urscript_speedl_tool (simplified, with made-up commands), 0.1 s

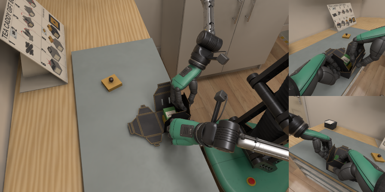R 129 657 492, 14 91 -40, -94 0 -34, 0, tips 16 44 122, 21 55 125, 4 56 125, -13 55 123, -28 54 109. L 108 680 423, 11 87 48, 98 -1 -20, 0, tips 14 -42 122, 21 -57 125, 4 -54 124, -12 -53 122, -28 -55 109. Base. Camera 742, -1 77 63, 100 2 0

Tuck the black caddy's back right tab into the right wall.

right: speedl(in_tool([0.000, 0.000, 0.000, 0.00, 0.00, 0.00]), a=5)
right: rq_move(255)
right: set_thumb([0.000, 0.000, 0.000])
right: set_index([0.000, 0.000, 0.000])
right: set_middle([0.000, 0.000, 0.000])
right: set_ring([0.000, 0.000, 0.000])
right: set_little([0.000, 0.000, 0.000])
left: speedl(in_tool([0.004, 0.006, -0.009, 0.00, 0.00, 0.14]), a=5)
left: rq_move(254)
left: set_thumb([0.001, 0.031, 0.020])
left: set_index([-0.001, -0.019, 0.011])
left: set_middle([0.000, -0.008, 0.011])
left: set_ring([0.000, 0.000, 0.000])
left: set_little([0.000, 0.000, 0.000])
set_base([0.000, 0.000, 0.00])
